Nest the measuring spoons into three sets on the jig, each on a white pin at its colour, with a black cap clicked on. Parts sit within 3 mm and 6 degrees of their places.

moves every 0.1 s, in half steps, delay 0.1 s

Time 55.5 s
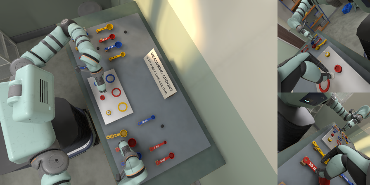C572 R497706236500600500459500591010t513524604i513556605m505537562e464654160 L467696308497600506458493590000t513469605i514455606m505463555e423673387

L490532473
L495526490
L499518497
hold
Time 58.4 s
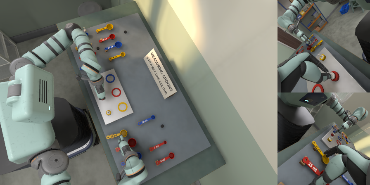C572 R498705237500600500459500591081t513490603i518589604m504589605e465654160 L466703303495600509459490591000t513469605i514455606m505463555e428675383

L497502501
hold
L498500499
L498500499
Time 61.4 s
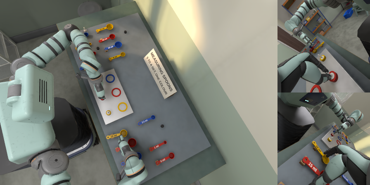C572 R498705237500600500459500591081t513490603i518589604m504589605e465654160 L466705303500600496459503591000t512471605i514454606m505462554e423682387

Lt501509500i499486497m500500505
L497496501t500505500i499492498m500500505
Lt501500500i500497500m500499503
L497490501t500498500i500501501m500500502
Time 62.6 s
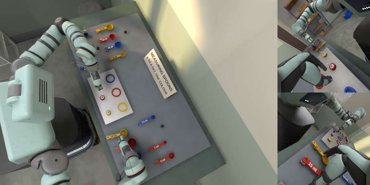C572 R498705237500600500459500591081t513490603i518589604m504589605e465654160 L461697318501600496459504591010t513477605i513445605m506463562e410678395

L467498603
L466498600
L468498601504500501500
L468498601
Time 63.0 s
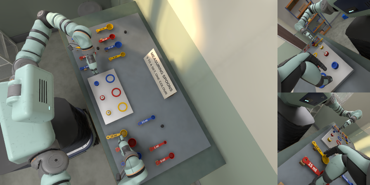C572 R498705237500600500459500591081t513490603i518589604m504589605e465654160 L455697337501600496459504591010t513477605i513445605m506464562e388674402

L468498601
L468498601
L467500603
L465500602504500501500
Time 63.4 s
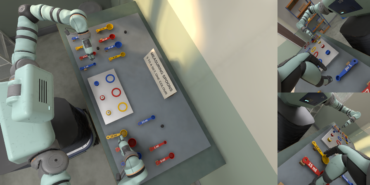C572 R498705237500600500459500591081t513490603i518589604m504589605e465654160 L449697359501600497459503591010t513477605i513445605m506464562e371666401

L466498600
L466498600
L465498602
L467500603504500501500
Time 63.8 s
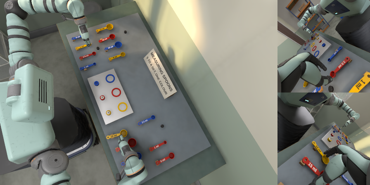C572 R498705237500600500459500591081t513490603i518589604m504589605e465654160 L441697384500600498459502591010t513477605i513445605m506464562e362659399

L468500601
L467502599
L468506595
L472516579
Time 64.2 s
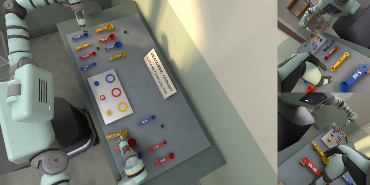C572 R498705237500600500459500591081t513490603i518589604m504589605e465654160 L434697407500600499459501591010t513477605i513445605m506464562e362659399

L480530555
L487532531
L493526513
L497514501
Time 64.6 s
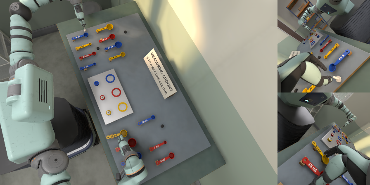C572 R498705237500600500459500591081t513490603i518589604m504589605e465654160 L430703420500600499459501591010t513477605i513445605m506464562e365664400

hold
L497500497
hold
hold
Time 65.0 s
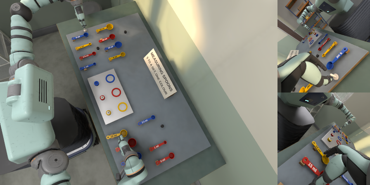C572 R498705237500600500459500591081t513490603i518589604m504589605e465654160 L430705421500600499459500591010t513477605i513445605m506464562e365665400

L499496497
L499498497
L499506497
L499514497
L499518497
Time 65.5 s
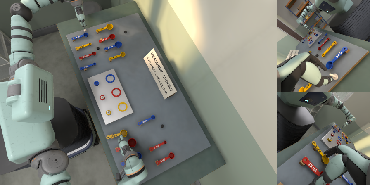C572 R498705237500600500459500591081t513490603i518589604m504589605e465654160 L430706421500600499459500591010t513477605i513445605m506464562e365665400

L499520497
L497514497
L497506497
hold
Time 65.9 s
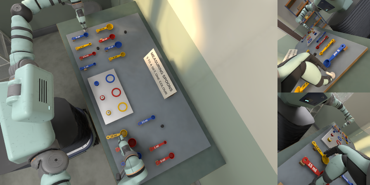C572 R498705237500600500459500591081t513490603i518589604m504589605e465654160 L430710420500600499459500591010t513477605i513445605m506464562e364666401

L498498499
L498498499
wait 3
L498496495
hold
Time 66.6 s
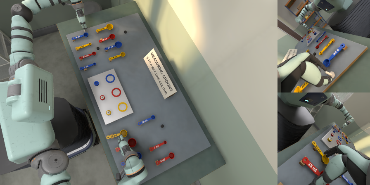C572 R498705237500600500459500591081t513490603i518589604m504589605e465654160 L430711421500600500459500591010t513477605i513445605m506464562e365666401

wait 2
Lt500495500i500505500
hold
Lt500495500i501506500
Lt500495500i501506500
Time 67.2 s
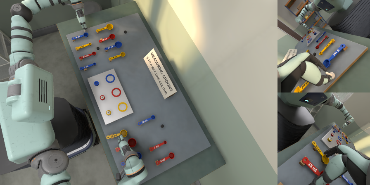C572 R498705237500600500459500591081t513490603i518589604m504589605e465654160 L430711420500600500459500591005t513474605i513448606m506464562e364666401

Lt500495500i501506500
Lt500495500i501506500
Lt500499499i500504499
Lt501495498i501506498m500500499
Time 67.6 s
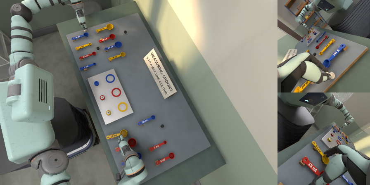C572 R498705237500600500459500591081t513490603i518589604m504589605e465654160 L430711420500600500459500591000t513469605i514453606m506464562e364666401

Lt501492497i501507497m500500497
hold
L497490497i501507498m500500497
L497478497m500500497
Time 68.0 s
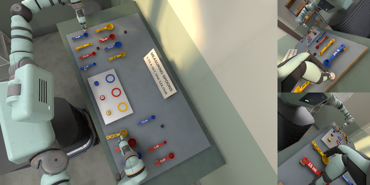C572 R498705237500600500459500591081t513490603i518589604m504589605e465654160 L430711420500600500459500591000t513469604i514455606m506464560e364666401

L498458493
L502434484
L508430460502500501500i501508497m500500497
L516444431
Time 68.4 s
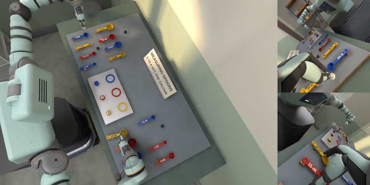C572 R498705237500600500459500591081t513490603i518589604m504589605e465654160 L430702419500600500459500591000t513469604i514454606m506464557e364663400

L522464410
L524484398500500500500
L526494392500500500500
L527498389500500500500
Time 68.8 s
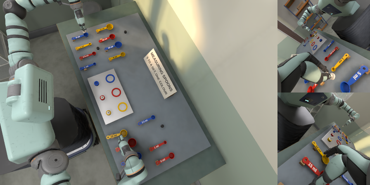C572 R498705237500600500459500591081t513490603i518589604m504589605e465654160 L435694401499600502459498591000t513469604i514455606m506464555e361658398

L527498389500500500500
L527498389e528526512
L527498389501500498500e540532514
L529498389e558544516
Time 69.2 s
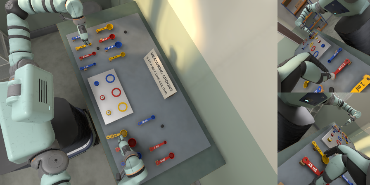C572 R498705237500600500459500591081t513490603i518589604m504589605e465654160 L442694377498600503459496591000t513469604i514455606m506464555e364660399

L529498389500500500500e576548514
L527498389
L527498389
L529498389500500500500
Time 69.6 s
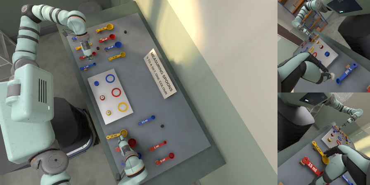C572 R498705237500600500459500591081t513490603i518589604m504589605e465654160 L448694353497600505459494591000t513469604i514455606m506464555e378669402

L527502395
L523510406
L516520425
L511532451
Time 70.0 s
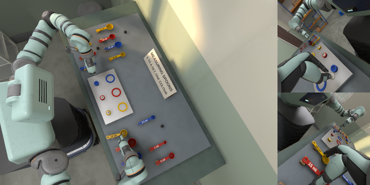C572 R498705237500600500459500591081t513490603i518589604m504589605e465654160 L454695331497600506459493591000t513469604i514455606m506464555e400674399

L505534474
L499524491
L498514499
L498504499
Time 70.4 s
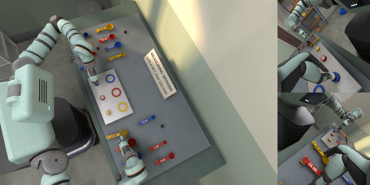C572 R498705237500600500459500591081t513490603i518589604m504589605e465654160 L456702324497600505459494591000t513469604i514455606m506464555e405678397

hold
hold
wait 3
L497498503
hold
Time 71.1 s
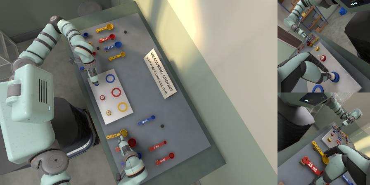C572 R498705237500600500459500591081t513490603i518589604m504589605e465654160 L456703324497600505459494591000t513469604i514455606m506464555e405679397

hold
hold
L498500499501500503500
L499502497503500503500
L499502497
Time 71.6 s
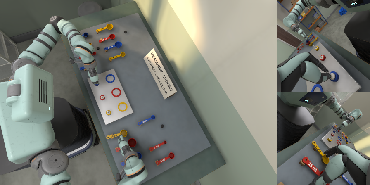C572 R498705237500600500459500591081t513490603i518589604m504589605e465654160 L456704324496600506459493591000t513469604i514455606m506464555e405679397

hold
L498500499
L498500499
L501500498
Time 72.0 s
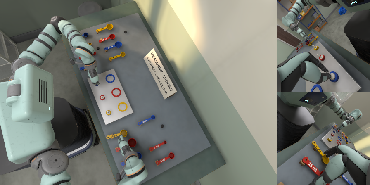C572 R498705237500600500459500591081t513490603i518589604m504589605e465654160 L456704324496600506459492591000t513469604i514455606m506464555e406679397

hold
L498498499498500499500
L497500501494500498500
L497500503489500496500
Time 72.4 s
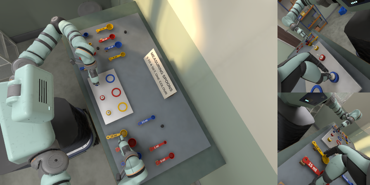C572 R498705237500600500459500591081t513490603i518589604m504589605e465654160 L457705323496600506459493591000t513469604i514455606m506464555e406680396

L494500506486500493500
L493500508484500492500
L495498507486500493500
L497498503491500497500
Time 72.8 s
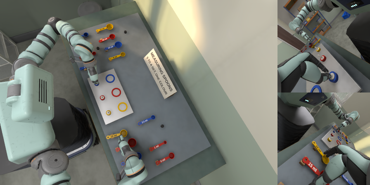C572 R498705237500600500459500591081t513490603i518589604m504589605e465654160 L456705325501600494459505591000t513469604i514455606m506464555e400683398

L497498501
hold
hold
Lt500495499i501506498m500499499
Lt500498499i500502499m500499500
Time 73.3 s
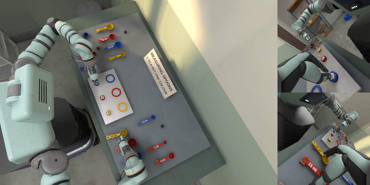C572 R498705237500600500459500591081t513490603i518589604m504589605e465654160 L456705325502600492459508591000t513469604i514455606m506464555e398685399

Lt500501500i500499500m500501500
Lt500501500i500499500m500501501
Lt500502500i500498500
Lt500502500i499498500
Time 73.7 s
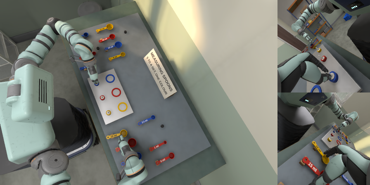C572 R498705237500600500459500591081t513490603i518589604m504589605e465654160 L456705325502600492459508591000t513470605i513453606m506463555e398685399

Lt500505500i499493500m500500501
Lt500506500i499492500m500501503
Lt500504500
Lm500501503
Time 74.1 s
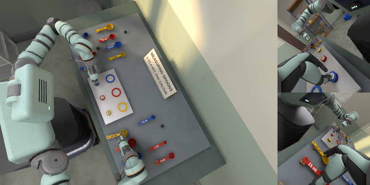C572 R498705237500600500459500591081t513490603i518589604m504589605e465654160 L456705325502600492459508591006t513475605i513448606m506464556e398685399

Lm500500502
Lm500500502
L498496499
L498486499m500500502
L497474501
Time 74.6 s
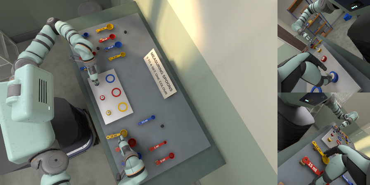C572 R498705237500600500459500591081t513490603i518589604m504589605e465654160 L456705325502600492459508591009t513476605i512444606m506465560e398685399

L502464513
L506460530m499499501
L515472559
L522488582503500499500
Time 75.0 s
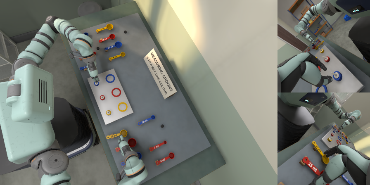C572 R498705237500600500459500591081t513490603i518589604m504589605e465654160 L457698328502600492459508591009t513477605i512444606m506465561e398681399

L527496597504500499500m500499501
L527496601506500502500
L527498601506500502500
L529498602506500500500
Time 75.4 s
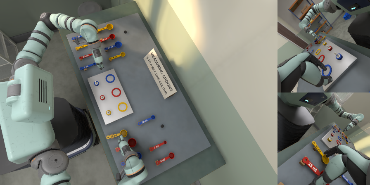C572 R498705237500600500459500591081t513490603i518589604m504589605e465654160 L463697348501600493459506591010t513477605i513444606m505464562e392678401

L529498602508500501500
L529498602
L528502599506498500500
L526508592506498500500
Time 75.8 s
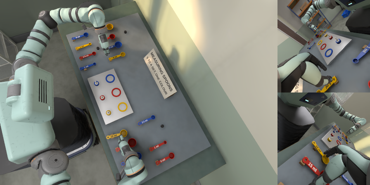C572 R498705237500600500459500591081t513490603i518589604m504589605e465654160 L470697371500600497460503591010t513477605i513444606m505464563e393675401

L519520571506500500500
L511532546
L505530523
L502522507
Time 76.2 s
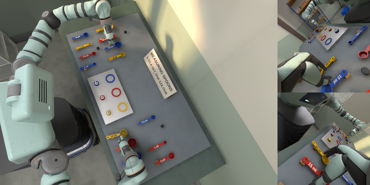C572 R498705237500600500459500591081t513490603i518589604m504589605e465654160 L474701386500600499459501591010t513477605i513444606m505464563e397674400

L498510499
hold
hold
hold
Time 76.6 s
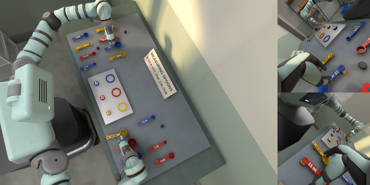C572 R498705237500600500459500591081t513490603i518589604m504589605e465654160 L474705388500600500459500591010t513477605i513444606m505464563e397676400

hold
hold
L499498497
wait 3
Lt500501500i500499500
Lt500508501i500491501m500499509
Lt500520502i500478501m499490527
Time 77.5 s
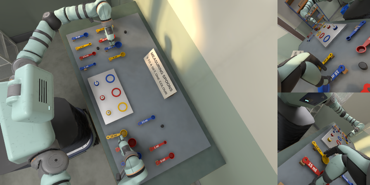C572 R498705237500600500459500591081t513490603i518589604m504589605e465654160 L475705388500600500459500591010t513477605i513444606m505464563e397676400

Lt500529500i502472499m498467540
L498496499t500526497i503476497m498450532
Lm500462516
Li504495499m500475502
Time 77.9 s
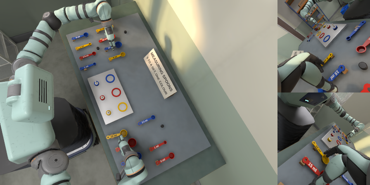C572 R498705237500600500459500591081t513490603i518589604m504589605e465654160 L475705388500600500459500591053t513499606i513420606m504446598e397676400

hold
Lm500494499
hold
Lm500499500
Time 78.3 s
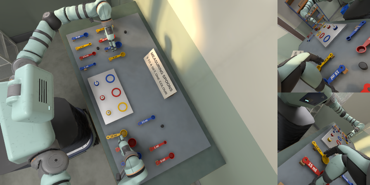C572 R498705237500600500459500591081t513490603i518589604m504589605e465654160 L475705388500600500459500591081t512510603i518411604m503411605e397676400

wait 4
L498498499t500490501i500506501m500505500
L498502499t500485501i500512501m500510500
L498506499t500484501i500513500m500512500
L496508499t500486500i500511500m500512500
L497512497t500487500i500511500m500512500
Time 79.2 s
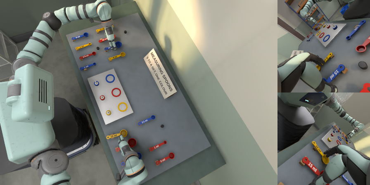C572 R498705237500600500459500591081t513490603i518589604m504589605e465654160 L475706388500600500459500591064t513497604i518423606m503419605e397676400

L498514499t500487500i500512500m500512500
L498514499t500494500i500511500m500512500
L498512499t500497500i500505500m500512500
L498508499t500498500i500505500m500505500
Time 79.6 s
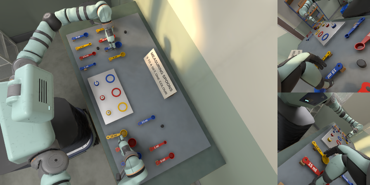C572 R498705237500600500459500591081t513490603i518589604m504589605e465654160 L475709388500600500459500591038t512484604i518435605m503432605e397678400

L498508499t500497500i500504500m500504500
L498508499t500497500
L498506499i500503499m500503499
L498502499i500501500m500501500
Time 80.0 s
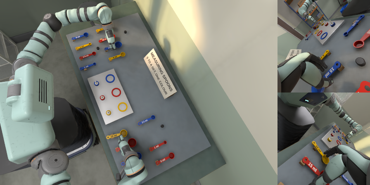C572 R498705237500600500459500591081t513490603i518589604m504589605e465654160 L475712388500600500459500591027t512481604i518442605m503441605e397679400

L496502499
Li500499500
L498498499
hold
